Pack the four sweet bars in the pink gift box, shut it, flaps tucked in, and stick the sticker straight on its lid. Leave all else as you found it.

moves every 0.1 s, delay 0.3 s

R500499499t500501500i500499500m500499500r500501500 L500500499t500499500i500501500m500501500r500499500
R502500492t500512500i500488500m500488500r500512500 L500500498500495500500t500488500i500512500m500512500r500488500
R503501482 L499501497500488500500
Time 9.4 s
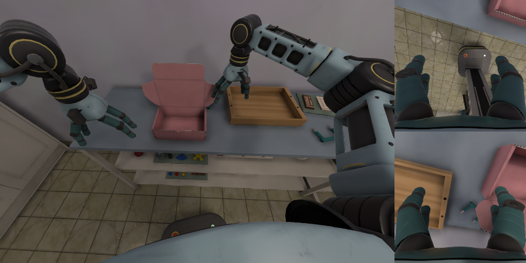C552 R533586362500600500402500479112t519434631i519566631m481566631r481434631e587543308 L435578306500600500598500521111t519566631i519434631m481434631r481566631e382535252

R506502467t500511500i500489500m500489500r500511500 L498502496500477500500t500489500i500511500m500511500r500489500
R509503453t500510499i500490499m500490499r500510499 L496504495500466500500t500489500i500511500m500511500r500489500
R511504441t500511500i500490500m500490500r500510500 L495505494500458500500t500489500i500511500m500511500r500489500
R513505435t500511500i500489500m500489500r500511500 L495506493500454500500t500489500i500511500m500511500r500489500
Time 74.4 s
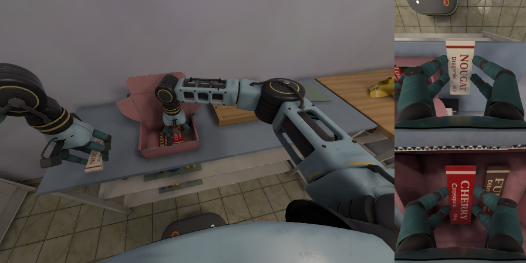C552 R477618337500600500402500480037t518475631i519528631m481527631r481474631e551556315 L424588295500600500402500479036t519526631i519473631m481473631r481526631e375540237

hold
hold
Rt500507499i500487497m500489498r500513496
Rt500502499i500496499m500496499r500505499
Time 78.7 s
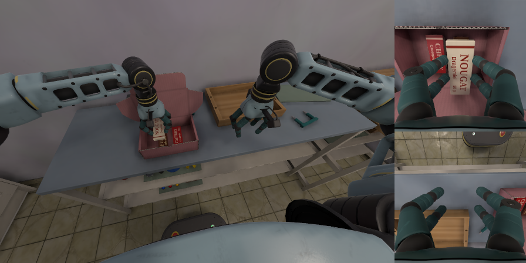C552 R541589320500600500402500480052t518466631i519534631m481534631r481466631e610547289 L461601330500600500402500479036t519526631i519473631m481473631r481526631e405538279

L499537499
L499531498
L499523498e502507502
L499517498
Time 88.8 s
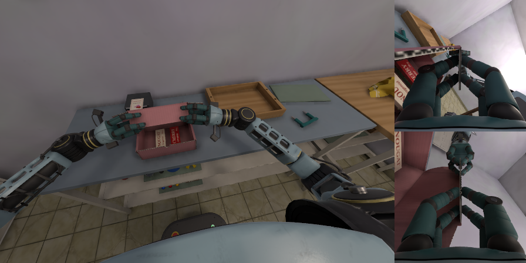C552 R487584333401488499511413452000t518495630i519507631m481507631r481495630e593601277 L451583324590488542511413452000t519506630i519493630m481493630r481506631e380583228

R501499500
hold
R501498500499500499500t500514493i500477486m500478487r500520488 L499500500499500500500t500487493i500523487m500521487r500477486
R501496500494500498500t500505498i500492496m500492496r500507496 L499498500494500499500t500495498i500508496m500508496r500492496
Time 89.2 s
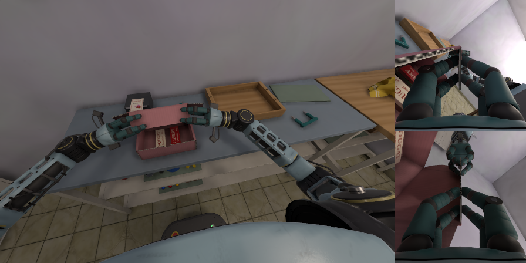C552 R487585333401485498513420441000t518495630i519507631m481507631r481495630e591603276 L451585324590485540513420441000t519506630i519493630m481493630r481506631e381586228

R501493500488500497500t500499500i500501500m500501500r500499500 L499495500488500498500t500501500i500499500m500499500r500501500
R501491500482500496500t500497500i500503500m500503500r500497500 L499492500482500497500t500503500i500497500m500497500r500503500
R500489500479500495500t500495500i500505500m500505500r500495500 L499490500479500496500t500505500i500495500m500495500r500504500e490480500
R500488501478500495500t500485500i500514500m500515500r500485500 L499489500478500495500t500514500i500485500m500485500r500515499e491479501
R500489501477500495500i500515499m500513500 L499489501478500495500t500515500i500487500m500488501r500516499
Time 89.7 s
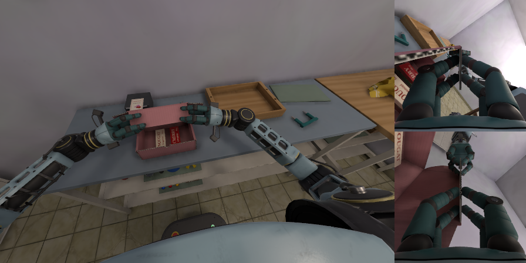C552 R488584333401487499511415448000t518493631i519509631m481509631r481493631e593602277 L451584324590487541512415448000t519508631i519492631m481492630r481508631e381584228

R501488502476500495500t500490500i500514499m500509500r500489500e513477513 L499488501477500495500t500510500r500515498
R502488503475500495500i500509499e513475515 L498488502475500495500t500503500i500496500r500510498
R503487505474500494500i500505499r500499500 L497487503473500494500r500505499
R504486506473500494500i500499500 L495486504472500494500r500501500
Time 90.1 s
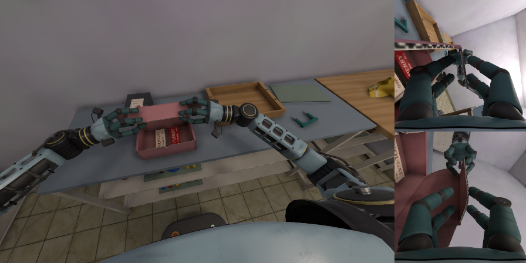C552 R487581333400493502506404473026t518480631i519522631m481521631r481481631e597596280 L450581325590493544506404472025t519521631i519480631m481480631r481522631e377578228

R506485507471500494500i500495500 L492485504471500494500r500495501
R511484509470500493500i500494501 L487483504470500494500r500494501
R526480512467500491500 L471480500467499494500r500494501
R540477515469500489500 L457477497468500496500
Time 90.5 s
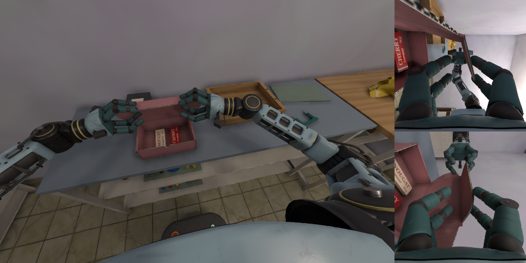C552 R488576335400501502499400504033t518478631i519528630m481522631r481478631e601587285 L449576326590501544499400504028t519523631i519478631m481479631r481529630e375571229

R539482515491498488500e513470501 L459483498487502507500
R528491513517495488500e504482504 L470491500510505519500
R516499511537491489500e497493507 L482499504528508526500
R510503510544489489500e494498508 L487502505535511529500
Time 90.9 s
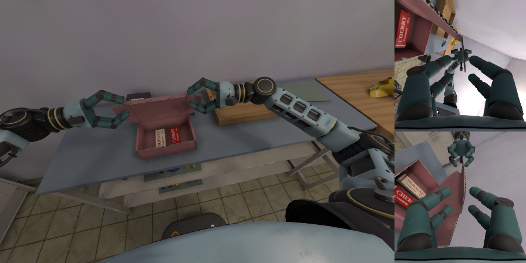C552 R497570340401513500488409539028t518478631i519523631m481522631r481478631e606576288 L438570326590512542494409540028t519522631i519478631m481479631r481523631e374564228

R508504510546487489500e493500509 L489503505537513529500
R508503509545486489500e493498509 L489503504536514529500
R508503508545484489500 L490504504536516529500
R507503508544483489500 L490504505535517528500
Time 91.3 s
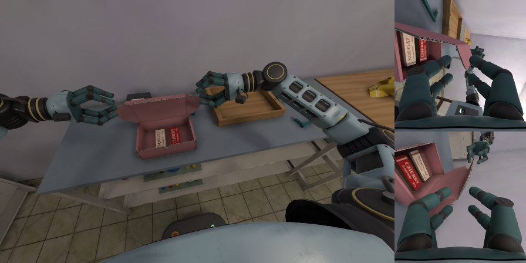C552 R503570344404526498474404499028t518478631i519522631m481522631r481478631e607572289 L431570327588527539525404511028t519522631i519478631m481479631r481522631e373562230

R507504509543482489500 L490504505535519528500
R507504509543480489500 L490503505534520528500
R508504509542478489500 L490503505533522528500
R508503508541477489500 L490503504533523527500
